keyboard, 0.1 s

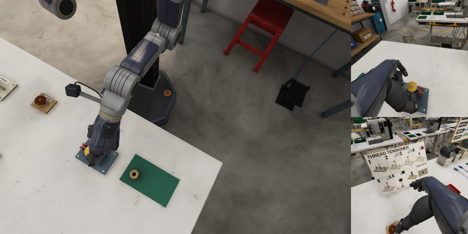R -506 445 364, 23 80 -55, -95 8 -29, 96, tips 15 -12 123, 21 106 124, 4 106 125, -13 107 122, -28 104 102. L -200 609 129, -53 85 -6, -10 0 99, 29, tips 17 -16 107, 17 -77 108, 6 -43 72, -10 -41 61, -21 -39 56. Base. Camera 724, 9 93 35, 100 -9 0

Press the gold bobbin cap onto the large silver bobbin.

L> d14 r12 w11 j3 ring 0 -1 2
